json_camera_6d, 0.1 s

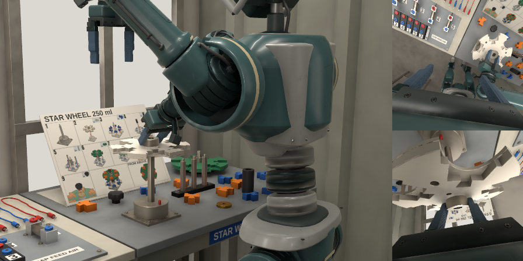R -128 25 1504, -44 54 71, -81 10 -58, 47. L -201 -175 1279, -1 98 18, 55 -15 82, 110. Base. Camera 527, 1 -98 -18
{"right": {"position": [-0.128, 0.025, 1.504], "rotation": [0.380, 0.836, -0.396, -0.811, 0.096, -0.577], "gripper": 0.047}, "left": {"position": [-0.201, -0.175, 1.279], "rotation": [-0.837, -0.110, 0.536, 0.547, -0.145, 0.824], "gripper": 0.110}, "base": [0.000, 0.000, 0.000]}

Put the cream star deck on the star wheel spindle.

{"right": {"position": [-0.127, 0.030, 1.505], "rotation": [0.379, 0.837, -0.394, -0.811, 0.095, -0.577], "gripper": 0.035}, "left": {"position": [-0.200, -0.175, 1.279], "rotation": [-0.837, -0.110, 0.536, 0.547, -0.145, 0.824], "gripper": 0.110}, "base": [0.000, 0.000, 0.000]}
